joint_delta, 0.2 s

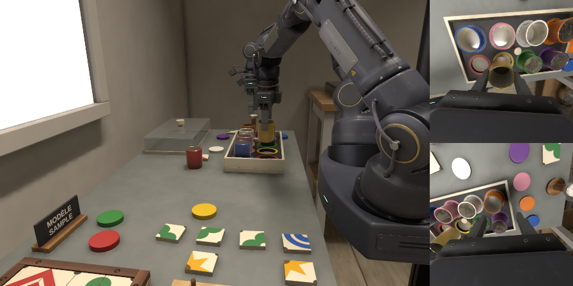R joints 31 12 3 98 -21 61 -11, 382 -441 152, 0 0 -100, -15 -99 -1, 66. L joints -54 56 8 76 -16 61 59, 326 -243 136, 0 -11 -99, -18 -98 11, 54. Torso joints 457. Base. Camera 321 740 366, 18 -94 -29, -98 -18 -3

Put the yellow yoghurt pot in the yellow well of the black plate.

L493536495503496458508496 B500500500
